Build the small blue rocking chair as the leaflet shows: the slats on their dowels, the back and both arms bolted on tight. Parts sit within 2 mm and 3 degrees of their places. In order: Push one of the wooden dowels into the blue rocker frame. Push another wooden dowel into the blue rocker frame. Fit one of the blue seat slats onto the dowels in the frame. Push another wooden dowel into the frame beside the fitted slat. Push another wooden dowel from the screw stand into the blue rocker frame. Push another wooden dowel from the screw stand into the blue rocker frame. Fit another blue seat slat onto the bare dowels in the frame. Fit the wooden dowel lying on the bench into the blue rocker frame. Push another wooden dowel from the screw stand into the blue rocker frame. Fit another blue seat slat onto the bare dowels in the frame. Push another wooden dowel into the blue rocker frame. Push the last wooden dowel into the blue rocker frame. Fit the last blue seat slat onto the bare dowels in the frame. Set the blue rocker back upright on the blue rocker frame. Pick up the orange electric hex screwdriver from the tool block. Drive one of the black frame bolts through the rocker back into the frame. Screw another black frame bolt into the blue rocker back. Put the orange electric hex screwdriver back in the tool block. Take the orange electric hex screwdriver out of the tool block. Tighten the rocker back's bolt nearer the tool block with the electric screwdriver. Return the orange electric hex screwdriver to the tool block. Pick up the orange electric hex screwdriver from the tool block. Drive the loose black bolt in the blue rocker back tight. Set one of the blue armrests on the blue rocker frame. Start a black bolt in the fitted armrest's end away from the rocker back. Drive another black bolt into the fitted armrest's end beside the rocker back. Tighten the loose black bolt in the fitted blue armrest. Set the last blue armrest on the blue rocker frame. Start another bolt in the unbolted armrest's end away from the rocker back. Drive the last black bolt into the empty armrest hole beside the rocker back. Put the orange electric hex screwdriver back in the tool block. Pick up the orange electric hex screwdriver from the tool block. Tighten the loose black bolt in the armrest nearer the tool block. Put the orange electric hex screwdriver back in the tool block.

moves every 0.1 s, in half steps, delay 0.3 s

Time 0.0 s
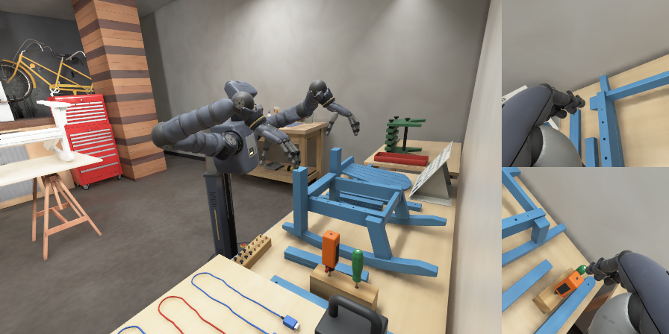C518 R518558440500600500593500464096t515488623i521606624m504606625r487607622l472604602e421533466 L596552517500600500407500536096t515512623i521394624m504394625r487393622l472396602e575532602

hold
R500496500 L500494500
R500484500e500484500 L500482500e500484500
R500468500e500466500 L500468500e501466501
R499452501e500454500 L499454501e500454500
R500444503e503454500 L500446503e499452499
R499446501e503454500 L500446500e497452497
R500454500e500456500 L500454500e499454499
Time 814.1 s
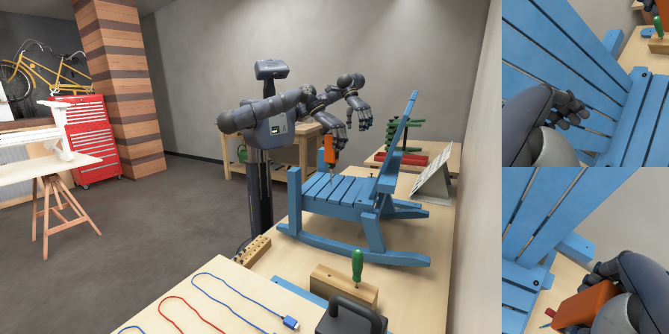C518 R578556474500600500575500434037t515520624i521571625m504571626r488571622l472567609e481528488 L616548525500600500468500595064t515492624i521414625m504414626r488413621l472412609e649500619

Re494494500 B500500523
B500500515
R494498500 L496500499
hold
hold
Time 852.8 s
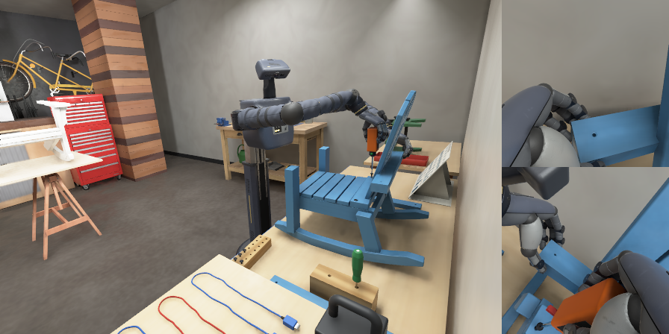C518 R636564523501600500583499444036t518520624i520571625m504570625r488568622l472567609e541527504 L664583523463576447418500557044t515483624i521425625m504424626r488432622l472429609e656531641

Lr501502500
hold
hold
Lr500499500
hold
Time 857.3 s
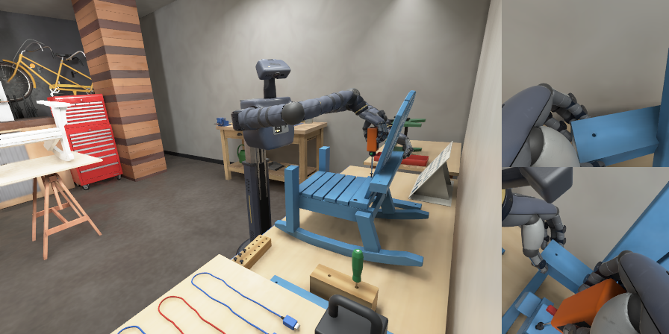C518 R636564524500600500582500443036t518520624i520571625m504570625r488568622l472567609e542526505 L664583523463576447418500557044t515483624i521425625m504424626r487432622l472429609e656531641

hold
hold
hold
hold
hold
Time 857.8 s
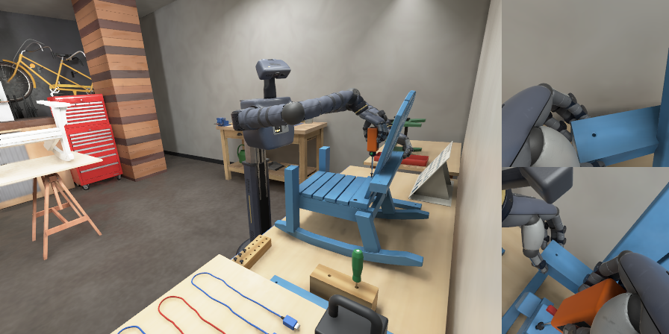C518 R636564524500600500582500443036t518520624i520571625m504570625r488568622l472567609e542526505 L664583523463576447418500557044t515483624i521425625m504424626r487432622l472429609e656531641

hold
hold
hold
Lt508454482
hold
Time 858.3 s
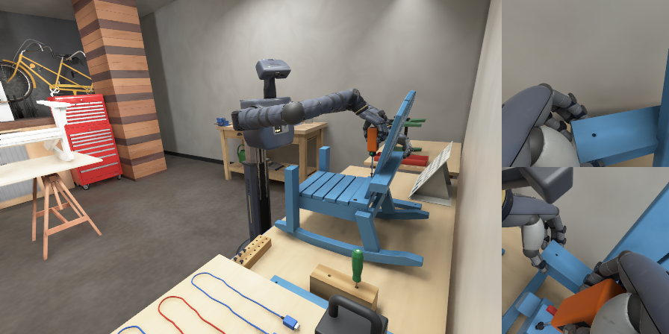C518 R636564524500600500582500443036t518520624i520571625m504570625r488568622l472567609e542526505 L664583523463576447418500557044t515483624i521425625m504424626r487432622l472429609e656531641

hold
hold
hold
Rt500530491r500496499
hold
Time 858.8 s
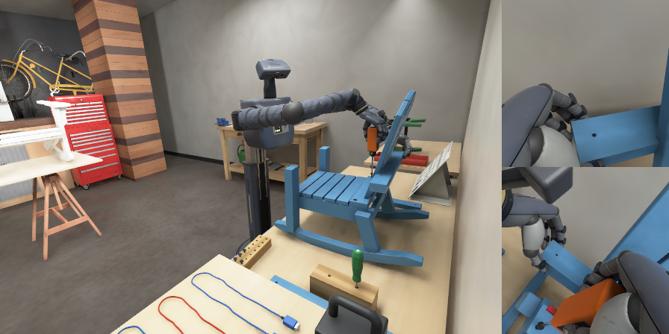C518 R636564524500600500582500443036t518520624i520571625m504570625r488568622l472567609e542526505 L664583523463576447418500557044t515483624i521425625m504424626r488432622l472429609e656531641

hold
hold
hold
hold
hold
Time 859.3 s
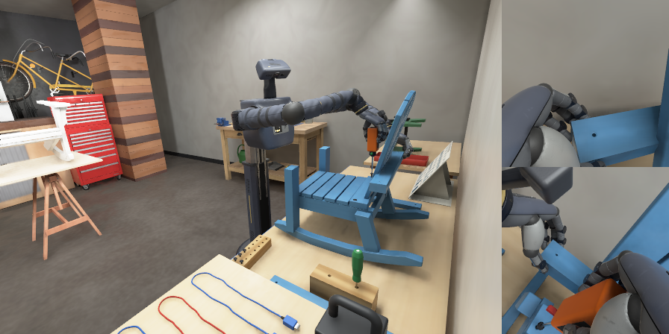C518 R636564524500600500582500443036t518520624i520571625m504570625r487568622l472567609e542526505 L664583523463576447418500557044t515483624i521425625m504424626r488432622l472429609e656531641

hold
hold
hold
hold
hold
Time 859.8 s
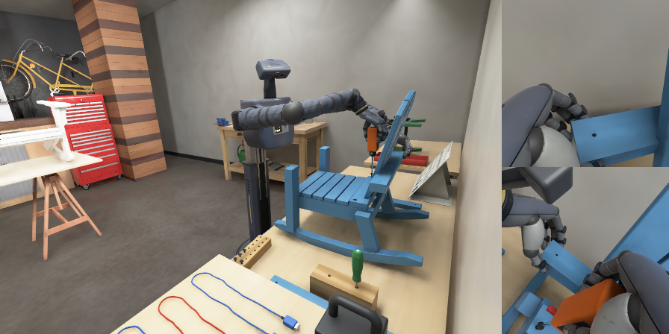C518 R636564524500600500582500443036t518520624i520571625m504570625r487568622l472567609e542526505 L664583523463576447418500557044t515483624i521425625m504424626r488432622l472429609e656531641

R501508496
R501512493
R500518494
R500522497 L508500497
R500526497 L510500496
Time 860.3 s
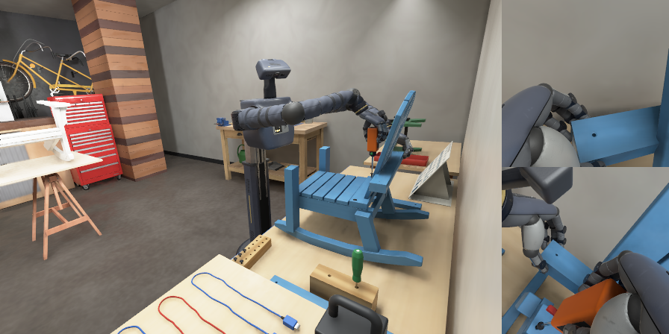C518 R636564523500600500583500443036t518520624i520571625m504570625r487568622l472567609e542526505 L664583523463576447418500557044t515483624i521425625m504424626r488432622l472429609e656531641

R501530496t500531491
R501530496t500532490i500482495 L511502494
hold
Rt500534489i500481495m500490497r500495499
R503530494
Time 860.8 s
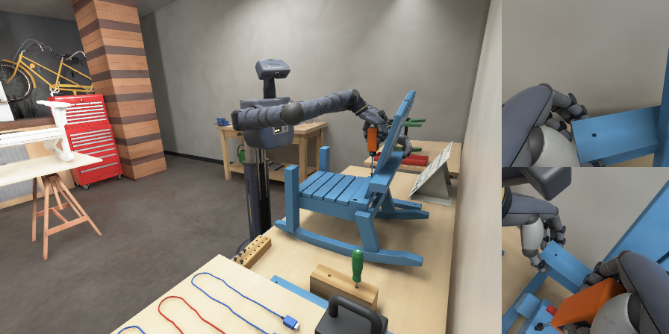C518 R636564523501600500583499444036t518520624i520571625m504570625r487568622l472567609e541527505 L664583523463576447418500557044t515483624i521425625m504424626r488432622l472429609e656531640

Rt501535488i500480495
hold
Ri500481495
Rt500535489
hold
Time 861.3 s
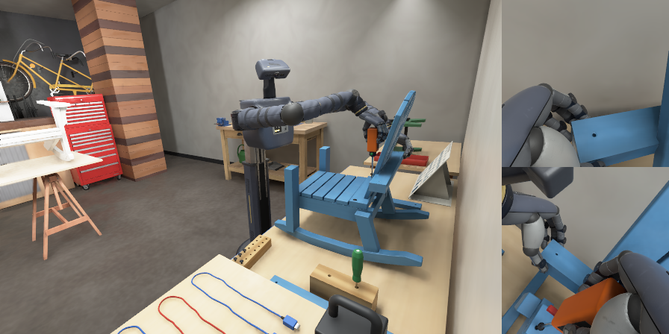C518 R636565523501600500583499444036t518520624i520571625m504570625r487568622l472567609e541527505 L664583522463576447418500557044t515483624i521425625m504424626r488432622l472429609e656531640

hold
Rt500533489
hold
hold
Rt500532490i500482496m501491498
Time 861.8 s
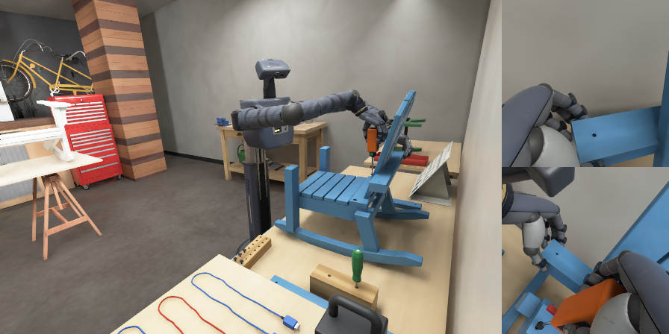C518 R636565523501600500583499444036t518520624i520571625m504570625r487568622l472567609e541527505 L664583522463576447418500557044t515483624i521425625m504424626r488432622l472429609e656531640

hold
hold
hold
Rt500531491
Ri500483496
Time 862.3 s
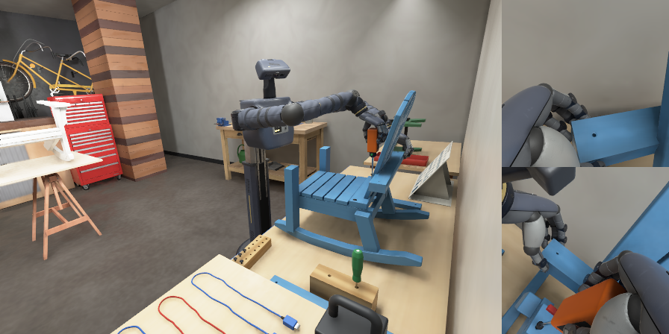C518 R636565523501600500583499444036t518520624i520571625m504570625r487568622l472567609e541527505 L664583522463576447418500557044t515483624i521425625m504424626r488432622l472429609e656531640

Rt500530491
hold
hold
hold
hold
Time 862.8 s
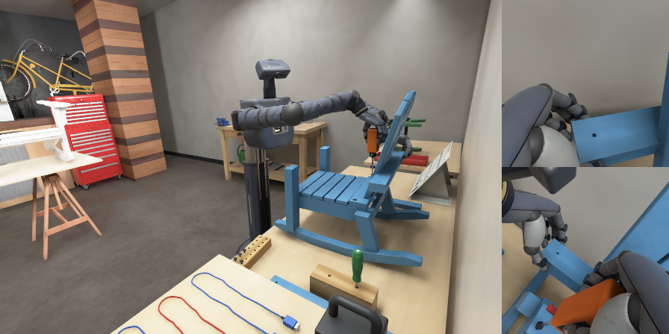C518 R636565523501600500583499444036t518520624i520571625m504570625r487568622l472567609e541528505 L664583522463576447418500557044t515483624i521425625m504424626r488432622l472429609e656531640

hold
hold
hold
hold
hold
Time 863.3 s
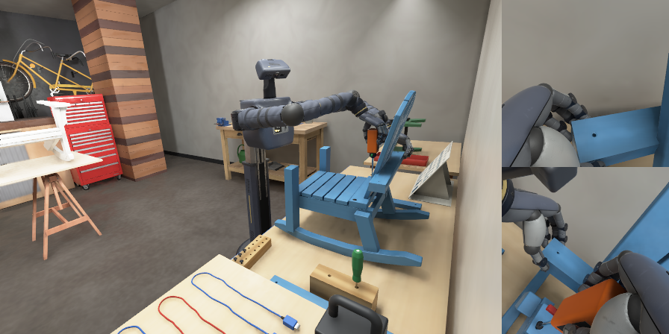C518 R636566523501600500583499444036t518520624i520571625m504570625r487568622l472567609e541528505 L664583522463576447418500557044t515483624i521425625m504424626r488432622l472429609e656531640

hold
hold
hold
hold
hold
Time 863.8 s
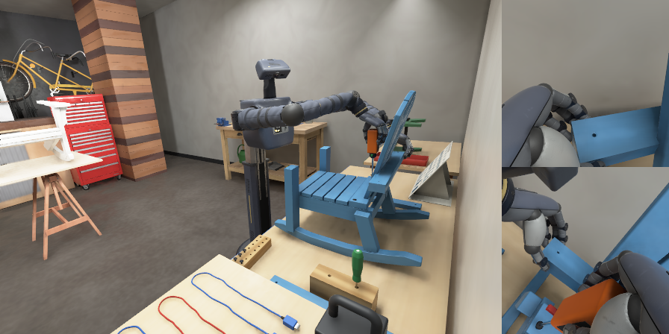C518 R636566523501600500583499444036t518520624i520571625m504570625r487568622l472567609e541528505 L664583522463576447418500558044t515483624i521425625m504424626r488432622l472429609e656531640

hold
hold
hold
hold
hold
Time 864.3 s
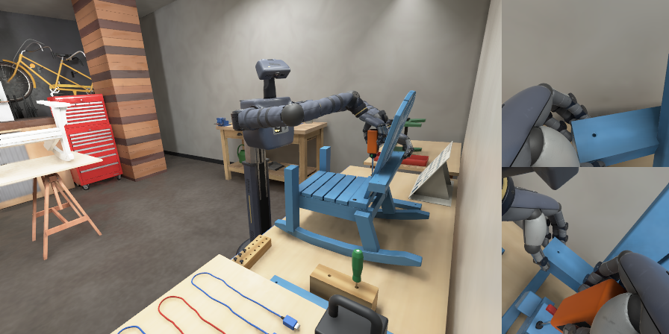C518 R636566523501600500583499444036t518520624i520571625m504570625r487568622l472567609e541528505 L664583522463576447418500558044t515483624i521425625m504424626r488432622l472429609e656531640

hold
hold
hold
hold
hold
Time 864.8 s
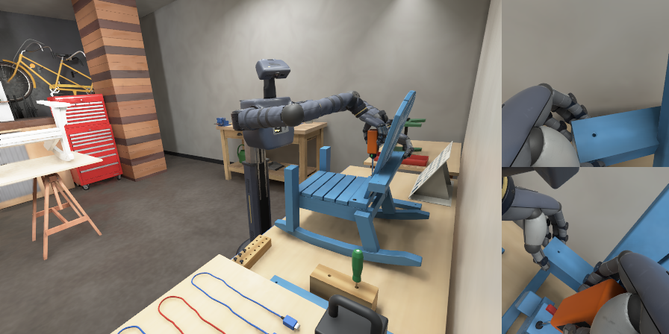C518 R636566523501600500583500444036t518520624i520571625m504570625r487568622l472567609e541528505 L664583522463576447418500558044t515483624i521425625m504424626r488432622l472429609e656531640

hold
hold
Rt500529492i500484496m500491497
hold
hold
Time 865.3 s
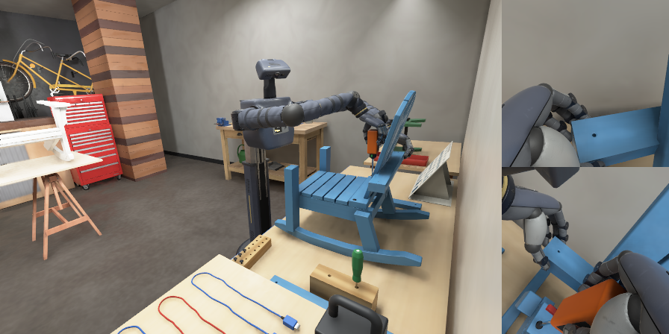C518 R636566523501600500583500444036t518520624i520571625m504570625r487568622l472567609e541528505 L664583522463576447418500558044t515483624i521425625m504424626r488432622l472429609e656531640

hold
hold
Rt500531491i500483496
hold
hold
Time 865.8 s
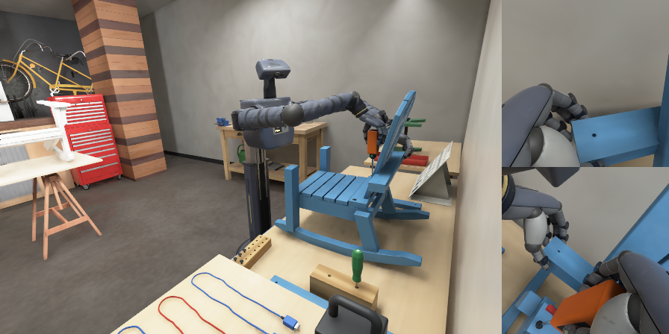C518 R636567523501600500583500444036t518520624i520571625m504570625r487568622l472567609e541528505 L664583522463576447418500558044t515483624i521425625m504424626r488432622l472429609e656531640

hold
hold
R504506499
R507502499
hold
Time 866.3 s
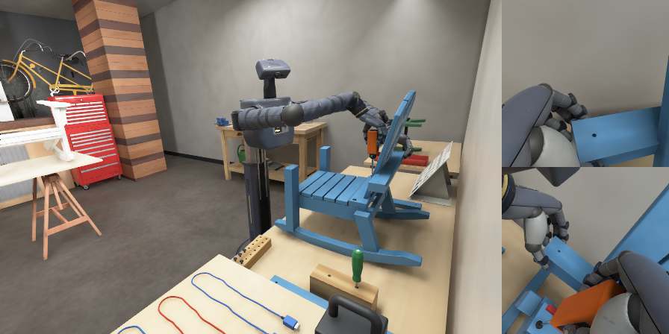C518 R636567523500600500583500444036t518520624i520571625m504570625r487568622l472567609e541528505 L664583522463576447418500558044t515483624i521425625m504424626r488432622l472429609e656531640

hold
hold
R501502499
hold
hold
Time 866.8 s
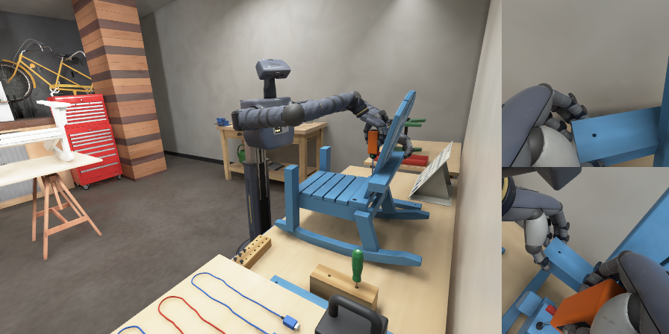C518 R637567523500600501583500444036t518520624i520571625m504570625r487568622l472567609e542528505 L664583522463576447418500558044t515483624i521425625m504424626r488432622l472429609e656531640

hold
hold
hold
hold
Lt509454482m501518493r500502499
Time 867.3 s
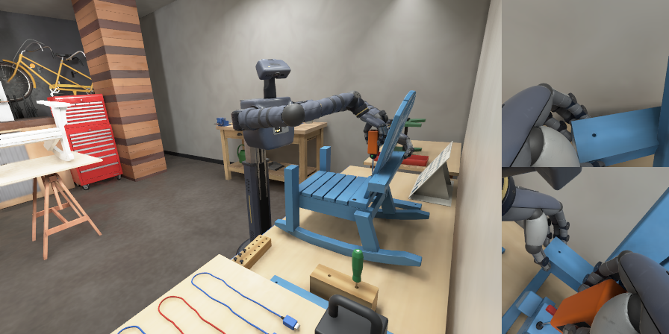C518 R637567523500600501582500443036t518520624i520571625m504570625r487568622l472567609e542528505 L664583522463576447418500558044t515483624i521425625m504424626r488432622l472429609e656531640

hold
hold
hold
Lt505473494i499515497m499510497
R503502500500500503500 Lt500497500i500501500m500501500r500500501
